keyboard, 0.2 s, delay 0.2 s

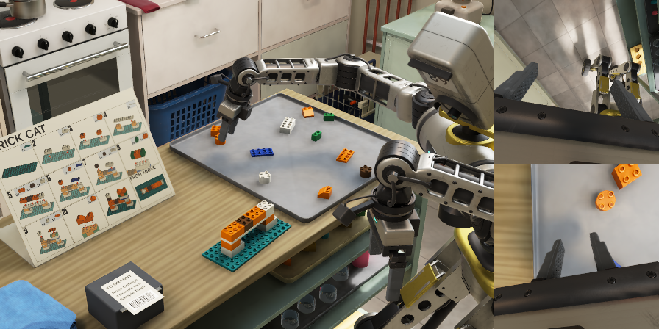R -57 1003 1804, -26 96 13, 46 0 89, 40. L 230 798 962, 0 100 0, -9 0 100, 110. Base. Camera 1081, 0 52 85, 100 0 0

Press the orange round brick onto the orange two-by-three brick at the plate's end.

R> a7 f10 w26 i1 e6 j1
